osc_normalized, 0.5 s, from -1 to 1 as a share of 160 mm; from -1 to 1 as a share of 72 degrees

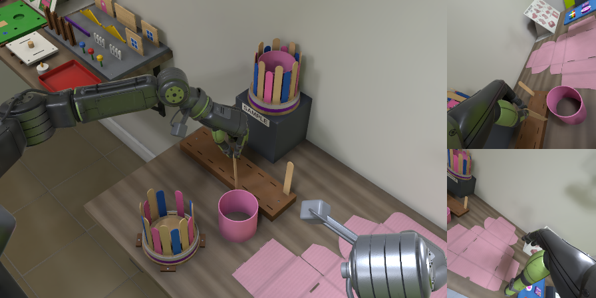R 453 -319 399, 0 0 -100, 100 0 0, 96, tips 15 -12 123, 21 106 124, 4 106 125, -13 107 122, -28 104 102. L 632 140 169, 10 -9 -99, -67 73 -14, 0, tips 16 -38 125, 18 -50 125, 6 -45 63, -10 -43 56, -22 -42 51. Base. Camera 72 -393 1015, 48 49 -73, 71 -70 0

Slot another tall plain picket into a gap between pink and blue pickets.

[0.000, 0.000, 0.000, 0.000, 0.000, 0.000, -1.00, 0.000, 0.000, 0.000, 0.000, 0.000, 0.000, 0.000, 0.000, 0.000, 0.000, 0.000, 0.000, 0.000, 0.000, 0.000, -0.443, 0.275, 0.000, -0.020, 0.000, -0.612, 1.00, 0.000, 0.000, 0.000, 0.000, 0.000, 0.000, 0.000, 0.000, 0.000, 0.000, 0.000, 0.000, 0.000, 0.000, 0.000, 0.000, 0.000, 0.000]
